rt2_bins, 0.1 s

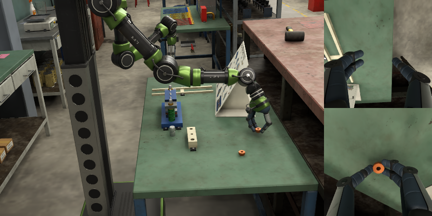R 700 -304 32, 0 0 -100, -71 70 0, 16, tips 0 -18 144, 12 16 146, -12 15 146. L 340 461 141, 0 0 -100, 18 98 0, 65, tips 0 42 145, 12 -40 146, -12 -40 146. Base. Camera 347 -1766 822, -4 91 -41, 100 1 -6

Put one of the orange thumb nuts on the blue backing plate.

0 114 141 135 129 128 131 253 128 128 128 128 128 128 128 128 128 128 128 128 128 128 128 123 128 128 128 128 128 128 128 128 128 128 128 128
